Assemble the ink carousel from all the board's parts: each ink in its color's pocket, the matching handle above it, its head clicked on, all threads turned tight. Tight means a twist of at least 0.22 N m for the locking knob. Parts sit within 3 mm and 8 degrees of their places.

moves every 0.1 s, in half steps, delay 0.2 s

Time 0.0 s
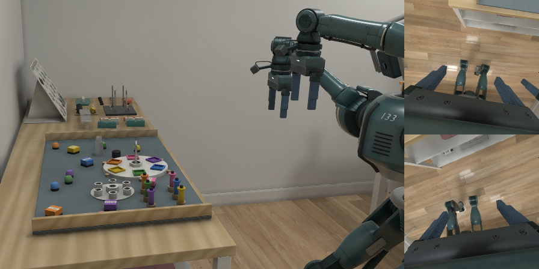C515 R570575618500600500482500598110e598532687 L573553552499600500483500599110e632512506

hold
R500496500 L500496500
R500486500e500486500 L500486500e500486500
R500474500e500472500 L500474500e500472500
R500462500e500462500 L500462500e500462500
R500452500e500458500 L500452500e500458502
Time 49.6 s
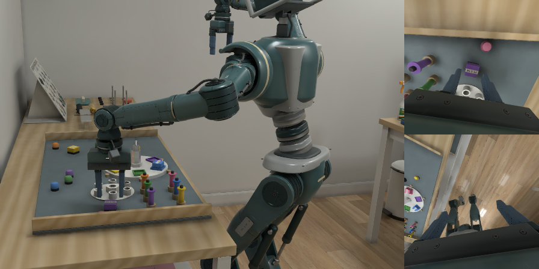C515 R524538719500600500557500582110e593494748 L445619537500600500401500490047e515545516

L500530498
L500528500
L498520500
L500512500
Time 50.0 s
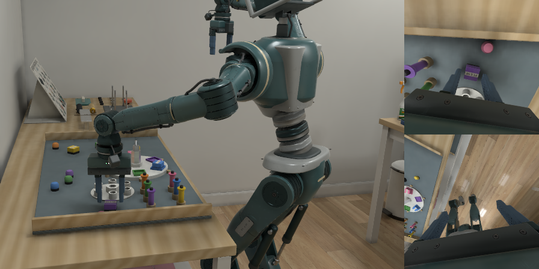C515 R524538719500600500557500582110e593494748 L445624537500600500401500490047e513545516

Le502508500
L500502500
hold
L500500500500500500475
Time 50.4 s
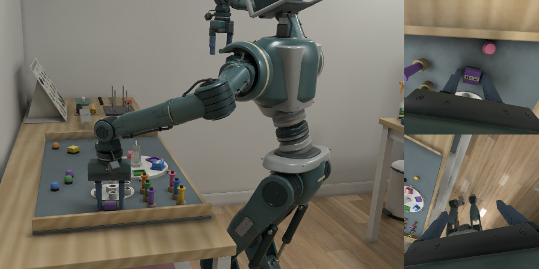C515 R524538719500600500557500582110e593494748 L445626537500600500401500490047e513546516

hold
hold
hold
hold
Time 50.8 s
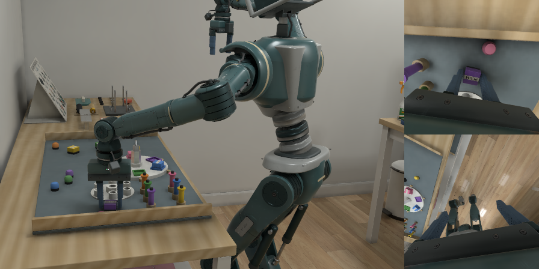C515 R524538719500600500557500582110e593494748 L445626537500600500401500490032e513546516

hold
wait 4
L500488502
L501474506500502500500
L503462517500506500500
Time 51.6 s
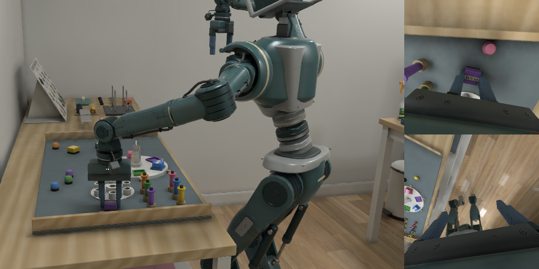C515 R524538719500600500557500582110e593494748 L445625537500600500401500490031e513546516

L507456532500508500500
L513456555500512500500
L516458572500516500500e496504501
L518462584500518500500
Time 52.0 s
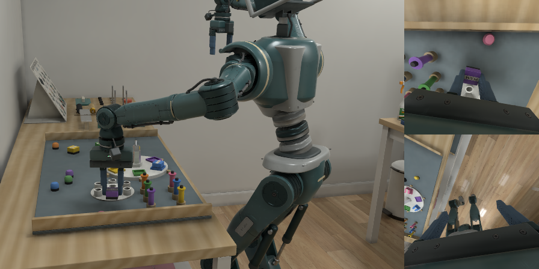C515 R524538719500600500557500582110e593494748 L446617542499600500400499494031e515545516

L519466591500520500500
L520474595500522498500
L522478595500524498500
L522480595500524500500e450496520
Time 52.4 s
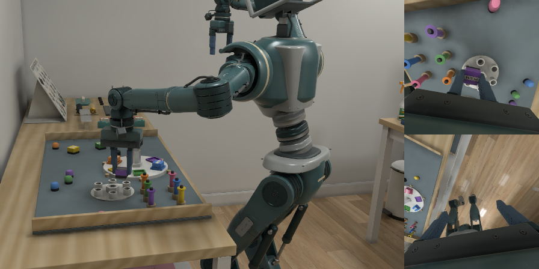C515 R524538719500600500557500582110e593494748 L450609564499600500401499511031e509544517

L522482597502526500500e445496523
L520484597502526500500e435492533
L520486597500526498500
L522486597500526498500
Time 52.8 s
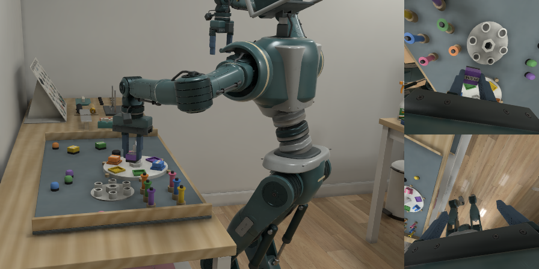C515 R524538719500600500557500582110e593494748 L455605586499600500405499531031e496542523

L522486597500526500500
L522488597500526500500
L522490597502526500500
L520498597502524500500
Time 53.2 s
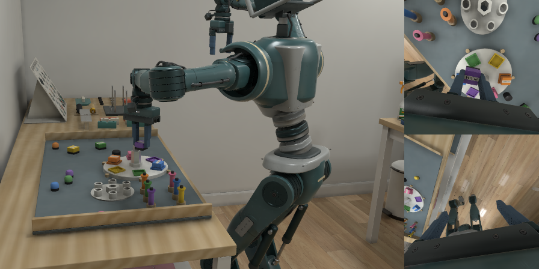C515 R524538719500600500557500582110e593494748 L459602607499600500413500549031e478538535

L520510595502522500500e438482589
L520534585500518500500
L514556569500516500500
L509564544502514500500
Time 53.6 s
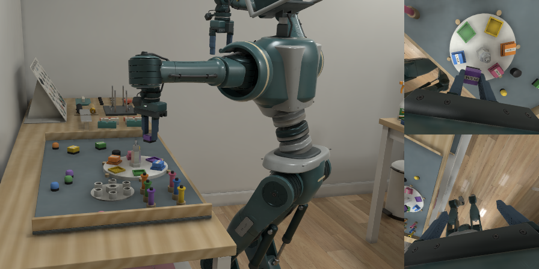C515 R524538719500600500557500582110e593494748 L463603626499600500421499562031e467535549

L504560521502510500500
L501548504
L500532500500502500500
L500520500
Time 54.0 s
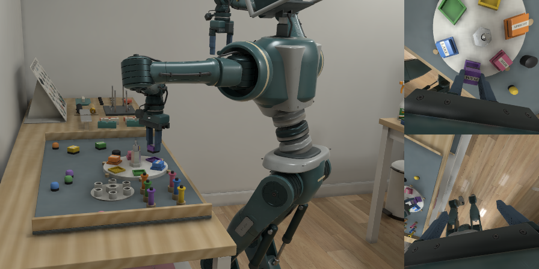C515 R524538719500600500557500582110e593494748 L465617634499600500427499569031e460539563

L500512500
hold
hold
hold
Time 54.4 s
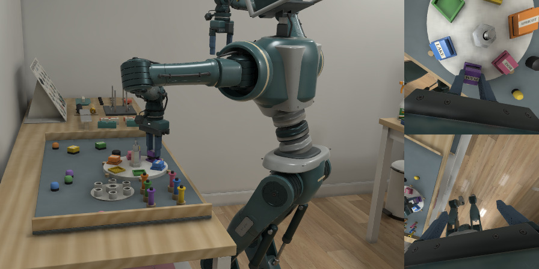C515 R524538719500600500557500582110e593494748 L465620634499600500428499569031e460540564

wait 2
L500500500
L500504500
L500508498
L500510498
L500510500502502500500
L502512502
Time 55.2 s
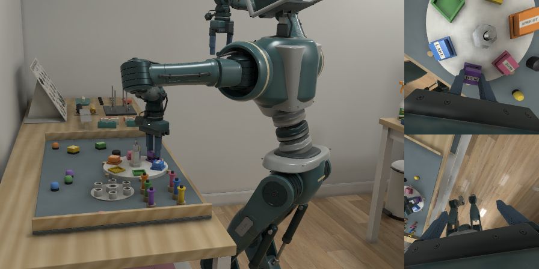C515 R524538719500600500557500582110e593494748 L465621634499600500428499569031e460541564

L500500500500500500500
hold
hold
hold
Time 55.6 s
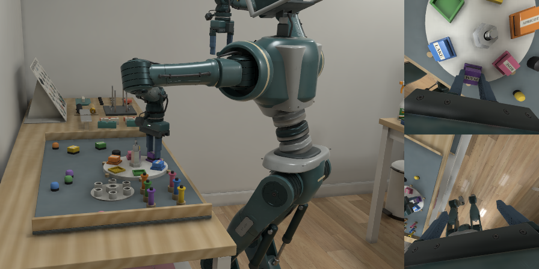C515 R524538719500600500557500582110e593494748 L465621634499600500428499569031e460541564

hold
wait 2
L502500502
L504502503
L504502501502500498500
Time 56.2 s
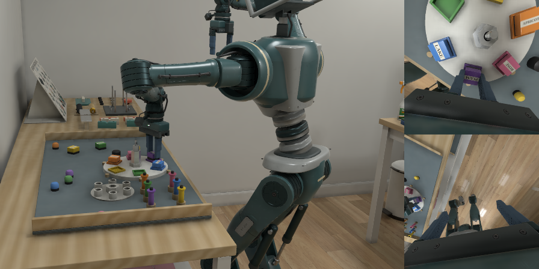C515 R524538719500600500557500582110e593494748 L465622634499600500428499569031e460541564

L502502500
L500502500
L500504500
L500508500
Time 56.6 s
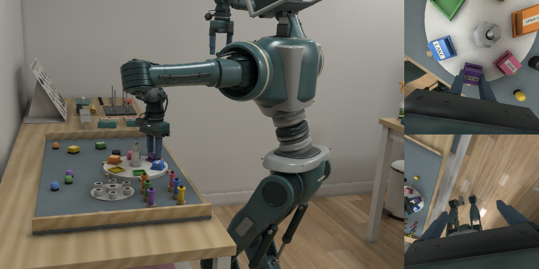C515 R524538719500600500557500582110e593494748 L465622634500600501428499569031e460541563

L500508500
hold
L498502500
hold
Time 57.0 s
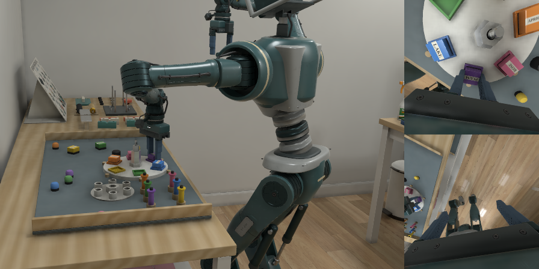C515 R524538719500600500557500582110e593494748 L465623634500600501428499569031e460542564

hold
L500502500500500500510
hold
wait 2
L500496500
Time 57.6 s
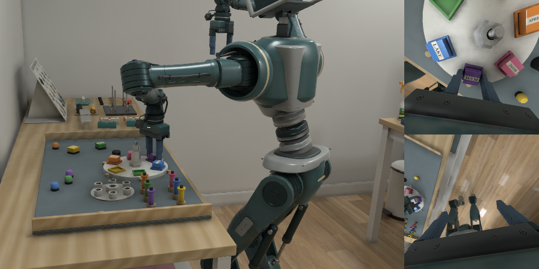C515 R524538719500600500557500582110e593494748 L465624634500600501428499569041e460542564

L498486500
L498472502
L500454500
L500438500
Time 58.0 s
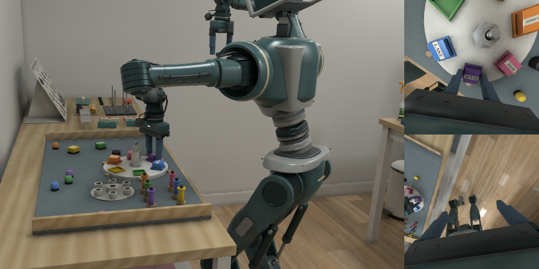C515 R524538719500600500557500582110e593494748 L465621634500600501428499569041e460542563

L500420500
L500414500
L500428500
L500454500e502478498
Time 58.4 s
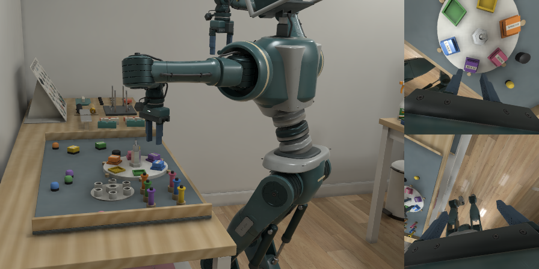C515 R524538719500600500557500582110e593494748 L465606634500600501428499569041e461537561

L500478500
L500494500
hold
hold
